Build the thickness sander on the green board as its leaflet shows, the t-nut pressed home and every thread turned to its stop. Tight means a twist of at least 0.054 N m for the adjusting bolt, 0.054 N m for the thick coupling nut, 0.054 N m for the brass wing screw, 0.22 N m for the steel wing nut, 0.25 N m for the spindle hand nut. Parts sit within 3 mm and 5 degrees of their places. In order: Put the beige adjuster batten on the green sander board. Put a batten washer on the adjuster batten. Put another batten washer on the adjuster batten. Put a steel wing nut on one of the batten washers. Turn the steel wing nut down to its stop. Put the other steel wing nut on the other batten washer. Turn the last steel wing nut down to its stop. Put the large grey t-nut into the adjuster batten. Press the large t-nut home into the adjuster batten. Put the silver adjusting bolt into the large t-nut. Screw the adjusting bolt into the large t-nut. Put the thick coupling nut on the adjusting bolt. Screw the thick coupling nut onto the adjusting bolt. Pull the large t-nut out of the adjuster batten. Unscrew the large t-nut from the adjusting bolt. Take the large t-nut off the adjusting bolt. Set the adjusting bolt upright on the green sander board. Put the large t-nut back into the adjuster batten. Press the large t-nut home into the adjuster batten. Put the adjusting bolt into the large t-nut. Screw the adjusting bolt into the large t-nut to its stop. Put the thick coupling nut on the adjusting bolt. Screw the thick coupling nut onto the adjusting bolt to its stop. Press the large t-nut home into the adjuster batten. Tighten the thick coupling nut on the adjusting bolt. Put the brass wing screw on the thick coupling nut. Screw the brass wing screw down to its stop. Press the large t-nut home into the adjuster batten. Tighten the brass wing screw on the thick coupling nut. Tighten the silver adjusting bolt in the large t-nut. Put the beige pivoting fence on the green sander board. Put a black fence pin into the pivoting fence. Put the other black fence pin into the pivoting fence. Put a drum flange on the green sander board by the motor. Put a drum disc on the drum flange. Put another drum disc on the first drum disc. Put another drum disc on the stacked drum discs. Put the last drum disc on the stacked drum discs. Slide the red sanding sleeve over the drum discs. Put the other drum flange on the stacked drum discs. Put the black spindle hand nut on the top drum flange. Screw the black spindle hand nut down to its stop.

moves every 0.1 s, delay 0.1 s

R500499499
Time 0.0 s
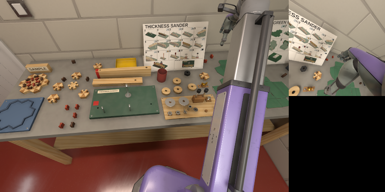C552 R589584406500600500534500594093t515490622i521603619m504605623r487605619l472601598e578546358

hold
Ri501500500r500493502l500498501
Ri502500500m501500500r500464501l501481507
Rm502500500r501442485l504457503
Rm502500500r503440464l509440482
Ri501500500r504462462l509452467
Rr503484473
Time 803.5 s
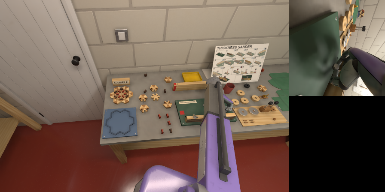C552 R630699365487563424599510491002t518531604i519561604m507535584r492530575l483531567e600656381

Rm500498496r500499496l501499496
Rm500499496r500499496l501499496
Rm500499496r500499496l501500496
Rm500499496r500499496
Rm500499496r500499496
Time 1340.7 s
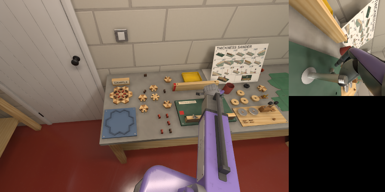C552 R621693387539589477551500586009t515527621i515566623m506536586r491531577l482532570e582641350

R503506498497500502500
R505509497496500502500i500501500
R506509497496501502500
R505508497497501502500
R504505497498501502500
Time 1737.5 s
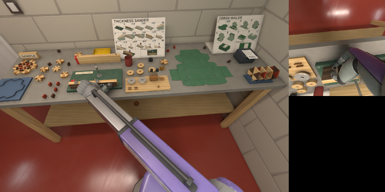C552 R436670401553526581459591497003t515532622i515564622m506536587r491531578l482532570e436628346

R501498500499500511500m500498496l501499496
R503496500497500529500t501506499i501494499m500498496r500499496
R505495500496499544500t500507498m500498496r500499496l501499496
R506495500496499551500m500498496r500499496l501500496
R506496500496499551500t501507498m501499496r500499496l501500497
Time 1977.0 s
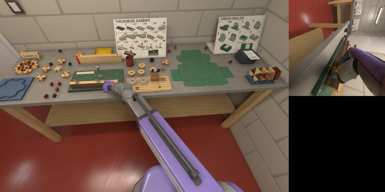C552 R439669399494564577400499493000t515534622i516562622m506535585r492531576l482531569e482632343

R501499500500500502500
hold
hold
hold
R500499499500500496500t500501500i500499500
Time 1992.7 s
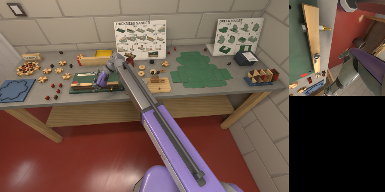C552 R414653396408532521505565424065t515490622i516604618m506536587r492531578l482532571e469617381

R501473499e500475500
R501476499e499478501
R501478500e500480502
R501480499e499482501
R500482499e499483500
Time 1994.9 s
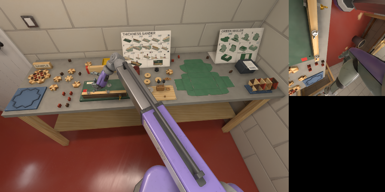C552 R413653395408532521505565424065t515490622i516604618m506536587r492531578l482532571e468616381

B497546500
B496551499
B496554499
B496557500
B496560500
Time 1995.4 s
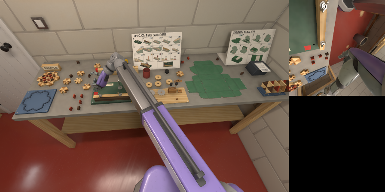C552 R414653396408532521505565424065t515490622i516604618m506536587r492531578l482532571e469616381

B495563500
B495566500
B495567500
B495568500
B495571499
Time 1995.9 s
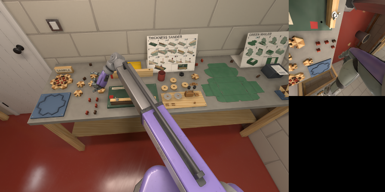C552 R414653395408532521505565424065t515490622i516604618m506536587r492531578l482532571e469616381

B495572499
B494572500
B494572500
B495571500
B495571500
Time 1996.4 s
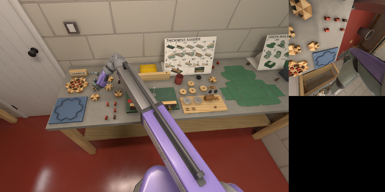C552 R414653395408532521505565424065t515490622i516604618m506536587r492531578l482532571e469616381

B495570500
B495568499
B495566499
B495564500
B495562500
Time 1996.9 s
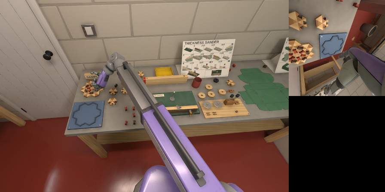C552 R414653395408532521505565424065t515490622i516604618m506536587r492531578l482532571e469616381

B496559500
B496555500
B496552500
B496549500
B497544500
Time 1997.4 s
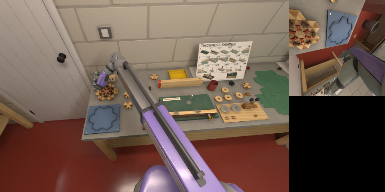C552 R414653395408532521505565424065t515490622i516604618m506536587r492531578l482532571e469616381

B497540500
B497536500
B498531500
B498526500
B499521500
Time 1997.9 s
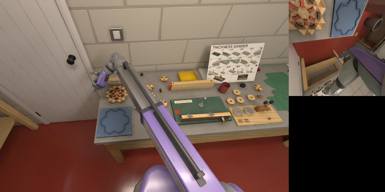C552 R414653395408532521505565424065t515490622i516604618m506536587r492531578l482532571e470616381

B499516499
B499511499
B499506500
hold
hold
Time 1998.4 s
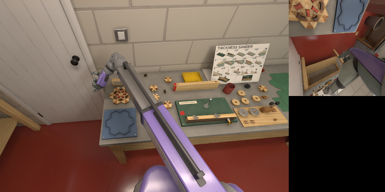C552 R414653395408532521505565424065t515490622i516604618m506536587r492531578l482532571e470616381

R501501500502498499500i500499500
R504509505510491495500t500504500i499496501
R509518511519482491500t500507500i499494502
R522524516525474486500t500510500i499492503
R535525518527470483500t500510500i500493502
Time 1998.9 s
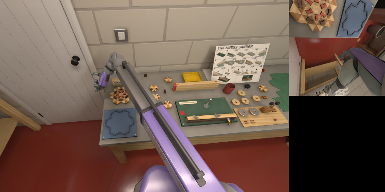C552 R415657397408536514518573434059t515494622i515600619m506536587r492531578l482532571e467616383

R547522519526469482500t500510496i500493501
R553519517522471482500t500511489i500491495
R557515514517474482500t500510487i500490489
R558512512513476483500t501509489i501490485
R560509510510478483500t501508493i501490488
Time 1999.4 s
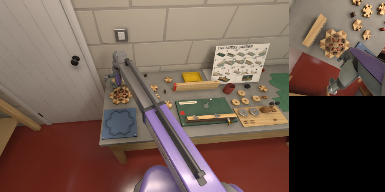C552 R438669405421560488561578487035t515511613i515586617m506536587r492531578l482532571e472616388

R559507508507479483500t502509495i502490494
R560505506505481484500t501510497i501490498
R560504504503482484500t500503499i500499499
R562503503502484485500t500505498i501497498m500499497r500499496l501500497
R561501501500485485500t500500499i500497500m500500501r500500499l501500500
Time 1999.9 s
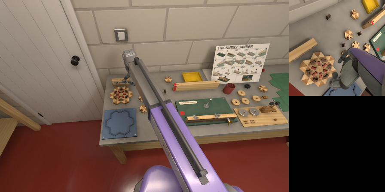C552 R468674409447580472578559520015t517524605i517572606m506536587r492531578l482532571e484617390

R562500500499485485500t500502499m500500501
R561499498497486485500t500499500i500499500m500500501
R561498497496487486500t501504499i501496498m500499497r500499497l501500498
R560497496495489486500t500501500i500499500m500501500r499500500l500501501
R561496494494489486500i500498500m500500501l500501501
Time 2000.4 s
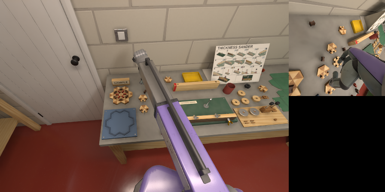C552 R500675409476588460583540539011t517526603i518569605m507536586r492531577l482532570e498618390

R561496493493490487500t500502500i500496500m500499498r500499497l501500499
R561495491492491487500t500500501i500500501m500500501r501500500l500500501
R561494490491492487500r500500501
R560493488490492488500
R560493487489493489500i500501500
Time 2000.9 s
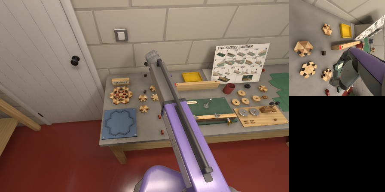C552 R530673405503585447583528549009t517527604i518567605m507536586r492531578l482532570e513620390

R560493486489494489500
R559493485488495489500
R560493483487496489500
R559493482486497490500
R559493480485498491500
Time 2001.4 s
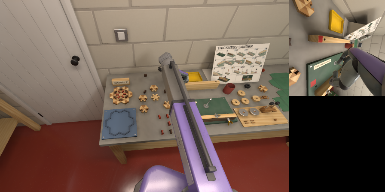C552 R560669398522570432582524552010t517527604i518568605m507536587r491531578l481532570e531624390

R558493479485498492500
R558495478484499493500
R558497477484501493500
R559501475485503495500
R558506473488505496500
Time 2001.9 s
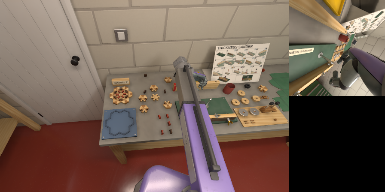C552 R589666387531547417584526547010t517527604i518568605m507536587r491531578l481532570e551630389

R556513472491507498500
R554519471494509500500
R552525471495510501500
R549530471495510501500
R543536472494509501500
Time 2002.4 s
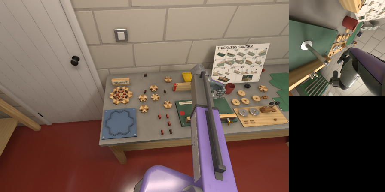C552 R616673374520532408590531531010t517527604i518568605m507536587r491531578l481532570e577641386

R536539474494508502500
R523537479494505502500
R512531485495503502500
R504518491
hold
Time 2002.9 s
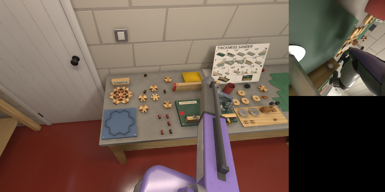C552 R631691362508522403592536516010t517527604i518568605m507536587r491531578l481532570e594659383

R500500498
R500499499500500500500
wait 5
R499500499
hold
hold
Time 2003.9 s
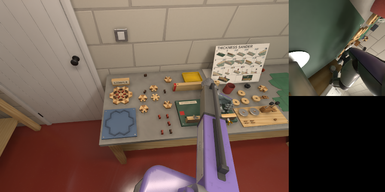C552 R631693361508522403592537516010t517527604i518568605m507536587r491531578l481532570e595661382

hold
R500501497
R500502495
R500503494
R499502495
R500501495
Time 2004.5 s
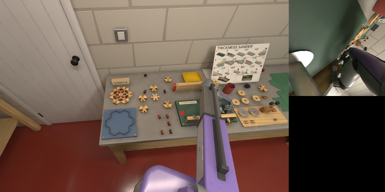C552 R631694360508522403592537516010t517527604i518568605m507536587r491531578l481532570e594662381

R500500495
R501499495
hold
hold
hold
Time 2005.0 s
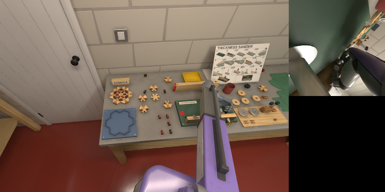C552 R631694358508522403592537516010t517527604i518568605m507536587r491531578l481532570e594662379

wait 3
Rt500504499i500496499
Rt500505500i500495499
hold
Ri501495499
Rt501502500i501495499
hold
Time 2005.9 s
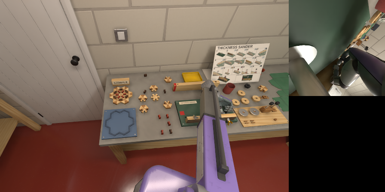C552 R631694358508522403592537516002t517532604i518563604m507536587r491531578l481532570e594662379

Rt500503499i500496499
Rt500500499i500499499r500500499l501500500
R500499498500499503500t500503498i501496498m500499496r500499496l501500497
R500499498500498505500m500498496l502499496
Rt500504498i501495498m500498496r500499496
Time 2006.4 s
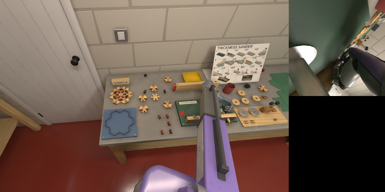C552 R631694358508522403591538516000t518533604i519560604m507536586r491531578l482532570e594662379

Rm500498496r500499496l502500496
R500500498500501498500m500498496r500499496l502500496
R500500498500501496500t500503498m500499496r500499496l501500496
R500500499500501496500m500499496r500499496l501499496
Rm500499496r500499496l500500497
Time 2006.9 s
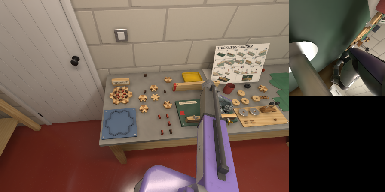C552 R631694358508522403591538516000t518534604i519561605m507533579r491529572l483531563e594662379

Rm500499496r500499496
hold
Rm500500498r500500497
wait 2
R501499497
R501499496
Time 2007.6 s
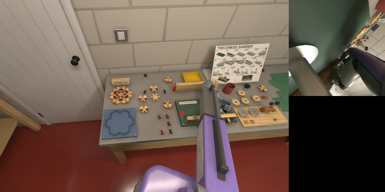C552 R631694358508521403592537516000t518534604i519561605m507532574r492528567l483531559e594663379

R501499495t500502498m500501500r500501498
R501499494l501500501
R501499492t500502499m500501501
R501499491r500500499l501500502
R501499491
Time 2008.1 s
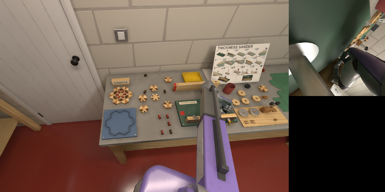C552 R631694357509522403592537516000t518534604i519561604m507533574r492529567l483531559e594662378

R501499490
R501499489
R501499488
R501499488500501500500
hold
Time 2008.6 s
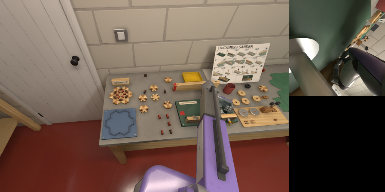C553 R631694356509522403592537517000t518533604i519561603m507533574r492529567l483531560e594662377

hold
hold
hold
R501499488
R501499487
R501499486
R501499485
hold
R501500485
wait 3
R501499488t500503499
R501499491m500499498r500500497l501500500
R501499494m500499497l500500499
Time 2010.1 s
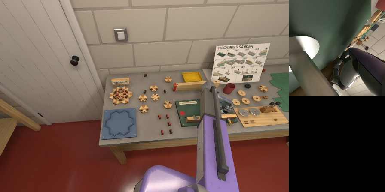C553 R631694356509522403592537517000t518534603i519562602m507533574r492529567l483531560e594662376

R501499496r500500496l500500498
R501499497
R500499498t500504498m500500498
hold
hold
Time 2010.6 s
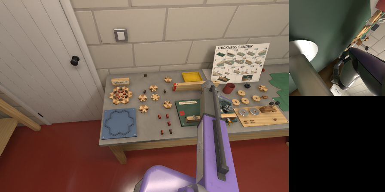C552 R631694358508522403592537516000t518533605i519561604m507532571r492529565l483531557e594662378

Rt500504497i501494498
Rr500500498
hold
R500499498l501500500
hold
hold
Rt500505497i501493497r499500499
Ri501492496
Rt500506496
R500500499
hold
R500499500
hold
R500499501
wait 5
R500499500t500503499i500496498
R500499499t500499500i500500499r500500499l500500499
Ri500501500r501500500l501500500
Rr500500501l500500501
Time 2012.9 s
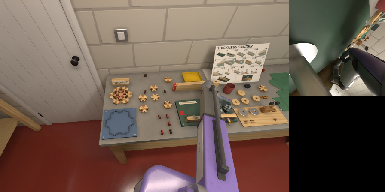C552 R631694358508522403592537516000t518533605i519561604m507532570r492529564l483531556e594662379

Rt500498500i500502501r499500500l500500501
Rt500496500i499505501m500501508r499501505l500500502
R500500501t500494500i499507501m500502509r499501506l500500508
R500500502m500502509l500500508
R500499502i499503500m499503508r500502508l500501509
R500499501m499502507r500502507l500501505
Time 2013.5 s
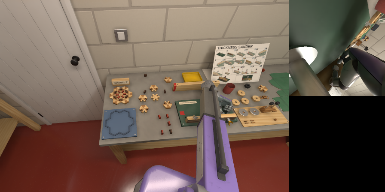C552 R631694359508522403592537516009t518527604i518568606m507534580r491530571l482531563e594662380

Rm500501503r500501504l500502504
Rm500501503r500500502l500501502
Rl500501503
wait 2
R500499503m500500501
R500498507l500500501
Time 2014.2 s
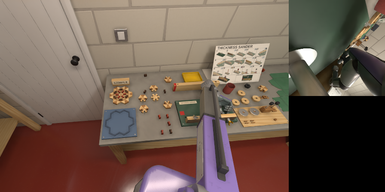C552 R631694359508522403592537516011t518526605i517569605m506536586r492531578l482532570e594662380

R499493509
R499489508
R499490505
hold
hold
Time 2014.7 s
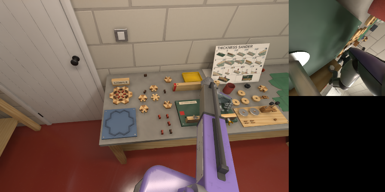C552 R630691363508522403592537516011t518526605i517569605m506536587r492531578l482532570e594660384

hold
Ri500501502
Rt500494507i498508509
Rt502483514i498521514
Rt500472516i498527511
Rt499471510i500522504
Rt498481503i501513499
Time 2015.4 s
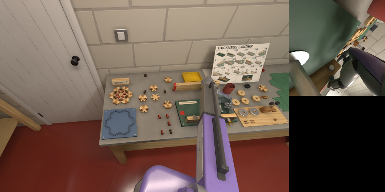C552 R630691363508522403592537516037t519510618i515589620m506536587r492531578l482532570e594660384

Rt499490500i501507498
hold
Rt498498500
R501498499505502500500t498505500i500497501
R501496499514506499500t498509500i499494502
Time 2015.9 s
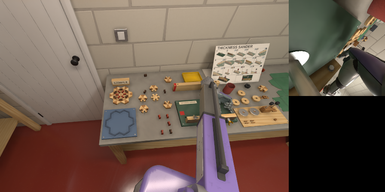C552 R630691363508522403592537516064t517490622i516604618m506536587r492531578l482532570e594660384

R502493498523510498500t499511500i499491503
R502491498529512497500t500511500i500492502
R502490497532513497500t500511500i500494502
R501490497533514498500t500511500i500493501
R501490496532514498500t500509500i500493501
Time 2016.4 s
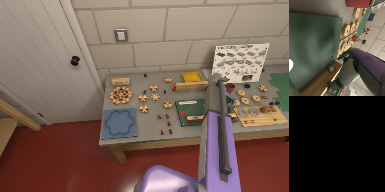C552 R630690364495557418595527513044t515505622i515593621m506536587r492531578l482532570e598646376

R501492496532513497500t500507500i500492501
R500499495527511498500t500505500i500492501
R500506494519508499500i500490501
R500509496511505499500t500503500i500489500
Rt500504500i500489500
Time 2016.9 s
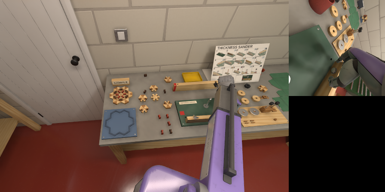C552 R630689363484588456598520504027t515516622i515581623m506536587r492531578l482532570e600635358

R501501499t500506500
Rt500507500
Rt500496500i500498500
Rt500502499i500493499m500500499r500500499l501500499
Rt500501500i500499500m500501500r499500500l500500501
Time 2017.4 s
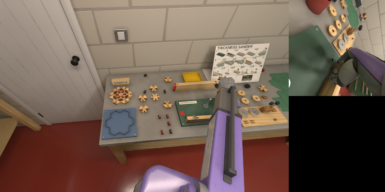C552 R630691363484590460598519503016t515522622i515570623m506536587r492531578l482532570e600636357

Rt500502500i499500500l500500501
Rt501507498i501495499m500499499r500500498l501500500
Rt500503500i500502500m500499500r500501500l501500500
Ri500503500
R500499498500500502500t499499501i499504501m500501501
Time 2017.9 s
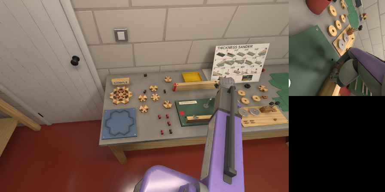C552 R630691363484590460598519503009t516526621i516565622m506536586r491531578l482532570e600636357

R502501496499500511500t500501500i500499500r500500499
R504503494499500520500t500508498i501492499m500500498r500499497l501500499
R505504494498500524500t500501500i500501500m499500500r500499499l500501501
R504504494498500523500i500503500m500500501
R503504495499500516500m500500501
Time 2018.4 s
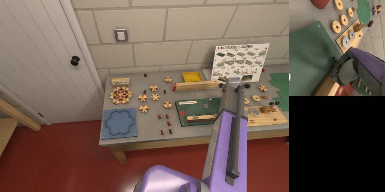C552 R631692361465584458592540503006t515530621i516565622m506536586r491531577l482532569e611634356

R502503497500500509500
R500502498500500504500
R500502498r500501501
hold
Rr500502501
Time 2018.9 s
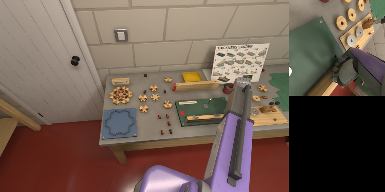C552 R631693361453577457584553503011t515527622i516569623m506536587r492530577l481532570e619635357

hold
Rt500503500
Rt500505500i500497500r499501501
Ri500493500
Rt500504500
Rt500501500i500501500
Rt500506498i500495499m500499499r500501500l501500499
Rt501513495i501488497m500498496r500500497l502499496
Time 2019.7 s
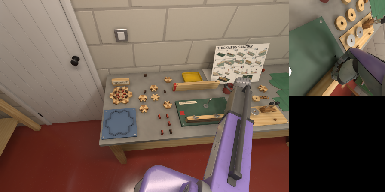C552 R631693361453577457585553503004t515532622i516566623m506536587r491530577l481532570e619635357

Rt502517493i503482495m500498496r500499496
R500502498m500498496r500499496l502500496
Ri502484496m501498496r500499496l502500496
Rm501498496r500499496l501500496
Rm500499496r500499496l501499496
